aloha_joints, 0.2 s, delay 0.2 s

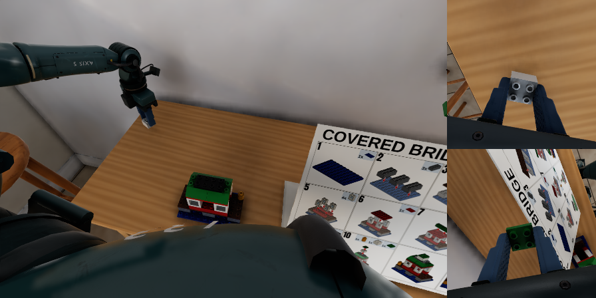R joints 115 45 -91 99 -70 103 -25, 440 -205 332, 1 1 -100, -99 16 0, 31. L joints 92 65 -111 80 -86 71 -6, 477 451 57, 0 0 -100, -35 -94 0, 30. Torso joints 350. Base. Head 22 50. Camera 101 29 513, 59 24 -77, 37 -93 0
[1.599, 1.135, -1.935, 1.402, -1.498, 1.243, -0.107, 0.28, 2.004, 0.792, -1.583, 1.727, -1.218, 1.803, -0.433, 0.28, 0.350, 0.000, 0.000, 0.000, 0.380, 0.878]

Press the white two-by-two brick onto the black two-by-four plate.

[1.708, 1.206, -1.937, 1.847, -1.583, 1.335, 0.441, 0.00, 2.002, 0.794, -1.584, 1.732, -1.221, 1.798, -0.432, 0.00, 0.352, 0.000, 0.000, 0.000, 0.379, 0.878]
